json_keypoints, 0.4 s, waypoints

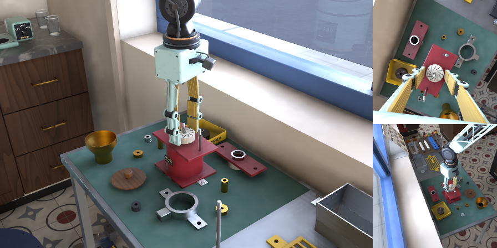R 589 -584 132, 0 0 -100, -95 -32 0, 70. Base. Camera 68 -1357 677, 49 72 -49, 82 -57 -2
{"arm": {"points": [588.9, -583.7, 252.1, 631.5, -569.3, 132.1, 546.3, -598.2, 132.1]}, "base": [0.0, 0.0, 0.000]}

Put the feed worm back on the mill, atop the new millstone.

{"arm": {"points": [588.1, -577.6, 275.3, 630.7, -563.2, 155.2, 545.5, -592.1, 155.3]}, "base": [0.1, 0.0, 0.000]}
